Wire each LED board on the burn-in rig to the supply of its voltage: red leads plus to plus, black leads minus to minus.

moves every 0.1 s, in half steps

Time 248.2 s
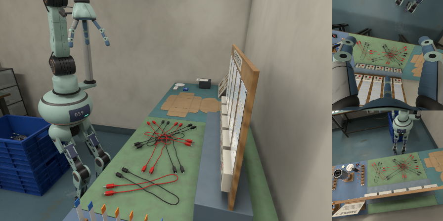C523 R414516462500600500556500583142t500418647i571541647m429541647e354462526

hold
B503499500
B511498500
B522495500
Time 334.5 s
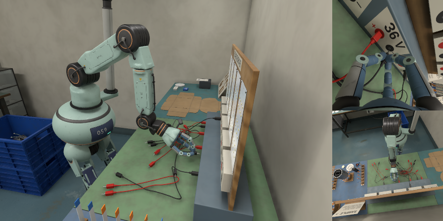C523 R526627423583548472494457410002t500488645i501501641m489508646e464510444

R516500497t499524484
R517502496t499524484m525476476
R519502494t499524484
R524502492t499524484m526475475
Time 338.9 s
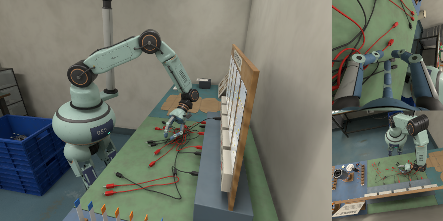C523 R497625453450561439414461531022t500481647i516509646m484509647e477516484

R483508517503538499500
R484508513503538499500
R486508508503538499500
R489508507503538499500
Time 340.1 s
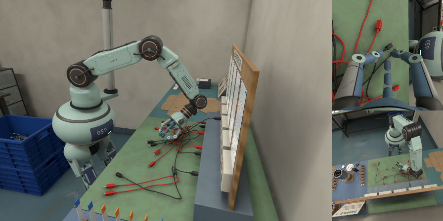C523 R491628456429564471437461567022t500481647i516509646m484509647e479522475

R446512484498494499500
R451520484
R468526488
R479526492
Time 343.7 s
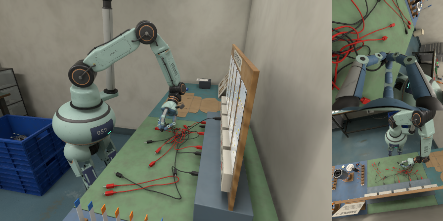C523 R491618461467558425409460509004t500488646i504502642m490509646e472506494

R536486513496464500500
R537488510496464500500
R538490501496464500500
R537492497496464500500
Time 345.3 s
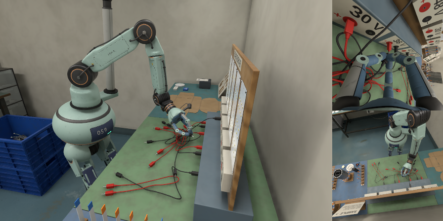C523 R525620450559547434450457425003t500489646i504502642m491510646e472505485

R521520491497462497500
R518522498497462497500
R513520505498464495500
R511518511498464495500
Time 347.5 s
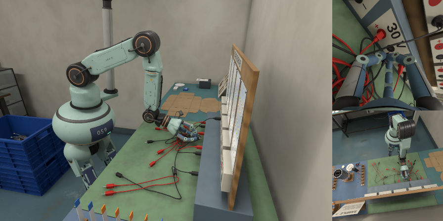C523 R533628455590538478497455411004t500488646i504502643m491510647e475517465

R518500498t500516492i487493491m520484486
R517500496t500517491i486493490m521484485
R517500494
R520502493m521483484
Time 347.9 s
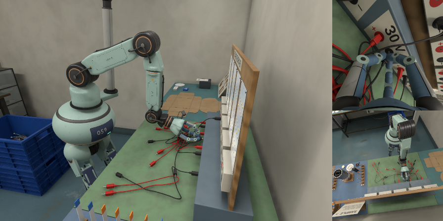C523 R536628455590538478497455411003t500489646i504502642m491510647e475517465

R524502494t500519489i484492488m522482482
R528504493t500521488i482490486m525481480
R526502493t500523486i480489484m528480477
Rt500524485i479488483m529479475
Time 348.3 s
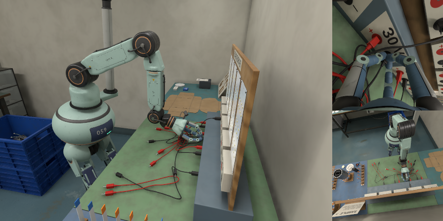C523 R539628454590538478497455411003t500489646i503501642m491509646e475517465

R510504497
R501504498
R497504501
hold
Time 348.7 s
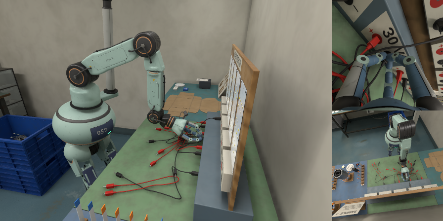C523 R538628454590538477497455411003t500489646i503502642m491510646e476517465

hold
R501502498m528480475
R503502499t500516490i487493489m521484483
Rt500500498i503502500m504494495
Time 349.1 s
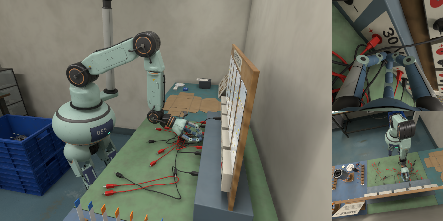C523 R538628454590538477497455411003t500489646i503502642m491510646e476517465

R500500500500502500500t500489501i515509504m491501500
R496494500499514502500t500488501i517511505m489502500
R488488504500528504500t500488501i516509504m488502501
R483480506502536505500t500492501i507504502m493502501
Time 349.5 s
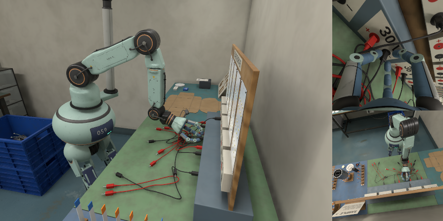C523 R537627454586539468488455411027t500478647i518511646m482511646e476515469

R479474505503538503500t500495500m498501500
R473470503501538503500
R471466504500538504500t500504500i496498500m504498500
R469462503502538505500
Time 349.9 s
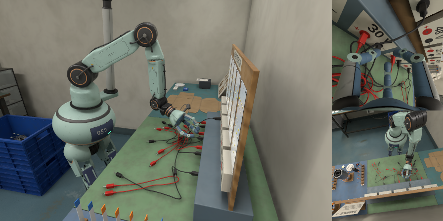C523 R532620454574542447466456417033t500474647i520511647m480511646e473508480

R467462503503538503500t500505500m504498500
R468464501503538503500t500502499i498499499m501500499
R468462501503538503500t500506498i493496497m506497497
R467462503505538504500t500503500i499500500m501500500
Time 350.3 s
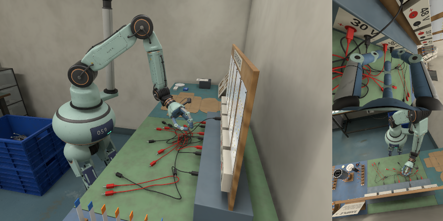C523 R524612453556545431446457428023t500479646i516509646m484509645e468500487

R467464503505538504500t500504499i495497498m505497499
R466464500503538503500t500507497i491494495m510494496
R466464500503536503500t500499501i503501501m498501501
R466466500503538503500
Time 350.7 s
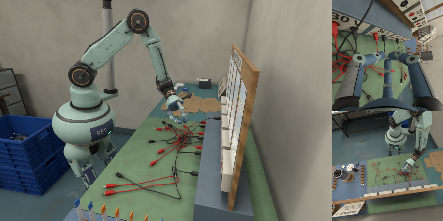C523 R515604453532549419427457446012t500484645i511506644m489506644e464493491

R466470500504538501500
R467478503506538502500
R471482504504538501500
R474492505504536501500
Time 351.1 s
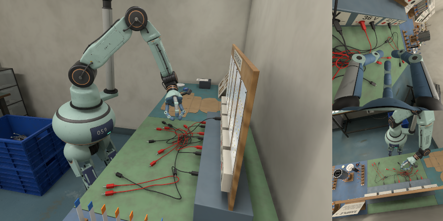C523 R507599453508552415415458467022t500481647i516509646m484509646e461491492

R479504505504536501500
R482514508504536501500
R485524511504536500500
R486534514504536500500
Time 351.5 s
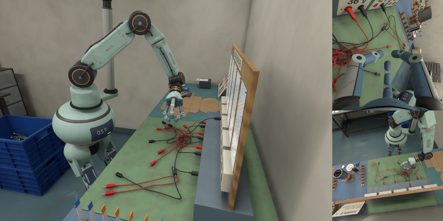C523 R503603456485555418409459489022t500481647i517509646m484510646e465495492

R487540517504536500500
R487542517504536500500
R487542517504536500500
R485540518504536500500
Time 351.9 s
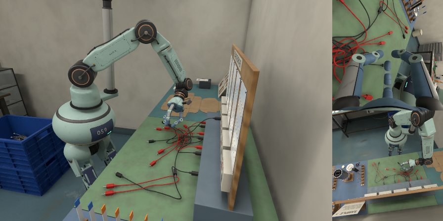C523 R499613460464557427410459513022t500481647i517509646m484510646e472505492

R482540519505536498500
R478538518505536498500
R475536514503536497500
R476534512503536497500
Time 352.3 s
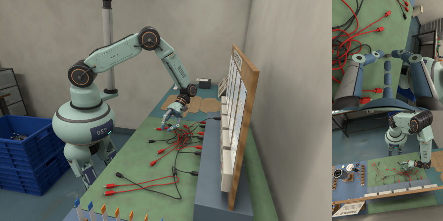C523 R493621464446560441416460536022t500481647i517509646m484510646e476512490

R478530509505536498500
R479526505505534498500
R483522500503534497500
R488518498503536497500
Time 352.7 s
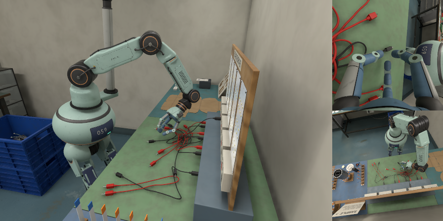C523 R489627465434563458427461556022t500481647i517509646m484510646e478517485

R493514495503534497500
R497506497501520498500
R498502499500508500500
hold
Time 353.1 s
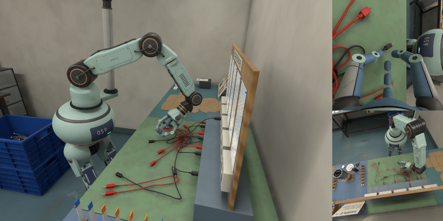C523 R488628465430564468435461565022t500481647i517509646m484510646e479519481

hold
R477508487500502500500
R455518477500504500500
R456526479501504498500
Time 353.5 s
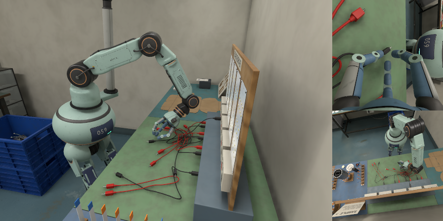C523 R482631462429564469436461566022t500481647i517509646m484510646e478518479

R473528488
R482526491
R483520494
R487512495
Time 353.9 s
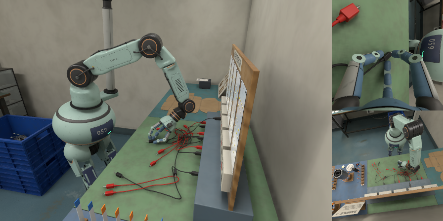C523 R478635460429564470436461567021t500482646i517509646m484510646e479520477

R491508496t500505500i496498500m504498500
R494508498
R496508499t500503501i496498500
R497508501t500497501i496498500m499499500
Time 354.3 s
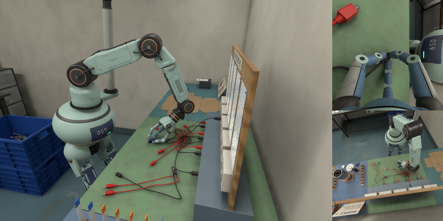C523 R477636460430564470436461567013t500488646i513507647m487510647e479520476

R497510501i496498500m498499500
Rt500501500i497499499m502496499
R497510501502500501500t500504499i493496496m507493497
Rt500508497i490494493m512490493
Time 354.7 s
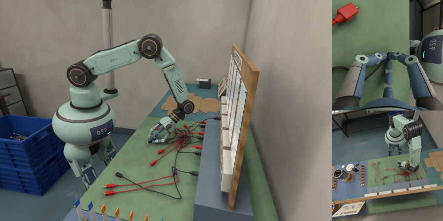C523 R477637460429564470436461567009t500489645i509505646m488511646e479520476

R497506501t500507497i490494493m512488492
R499500502
R501492503t500507497
R505480504i493497496
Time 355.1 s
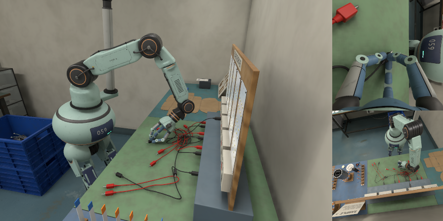C523 R477635460429564470436461566005t500489645i505503642m488510646e478520476

R509472504t500507497i498500500m509490494
R506482502t500506497i502502501m507491495
Ri502502502
Rm507490495
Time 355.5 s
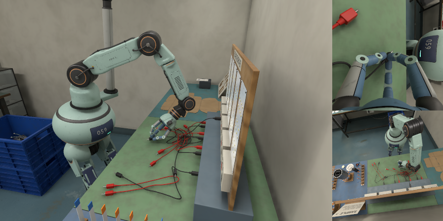C523 R478632460429564470436461566007t500488645i506504643m488510646e477517477

Ri500500501
R500498500499498502500i498499499
R503494497499484502500t500509495i495496496m511487492
R508490490499470502500t500510495i495496496
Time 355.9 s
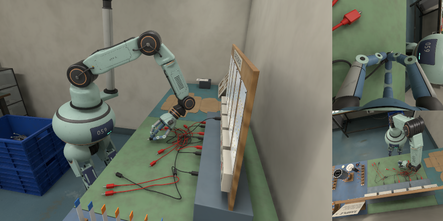C523 R479631460431563464431460561006t500489645i505503643m488509646e477517478

R513486483497464501500t500513493i493495495m515485489
R517484477497464501500t500515491i491495494m518483486
R523482468497464501500t500516491i490494494m519482485
R527480463497462501500
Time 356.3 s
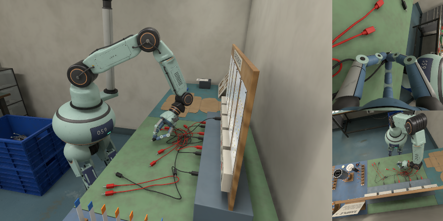C523 R483628453443562446418460541004t500489645i504502642m488509646e476513481

R526480460497462501500t499517490i490494494m520481483
R527480461497462501500t499520488i488493491m523480480
R527480461498462499500t499522486i486492489m526478477
R528480459498462499500t499523485i485491488m527477476
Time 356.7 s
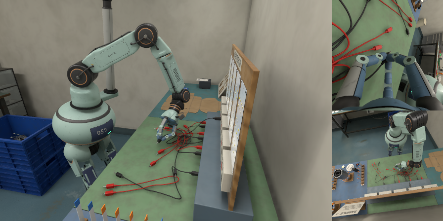C523 R490623444461561431410460516003t500489645i503502642m489509646e474509481

R528482459497464501500t499523485
R527482461496464500500t499523485m526477476
R528482459496462499500
R526482459498462499500t499523485i486492490
